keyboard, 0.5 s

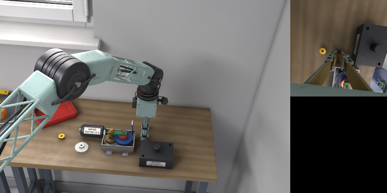R 57 1209 1141, 0 100 0, -6 0 -100, 14. Camera 1237, 3 65 76, 100 -5 0

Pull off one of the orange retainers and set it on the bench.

> f1 z17
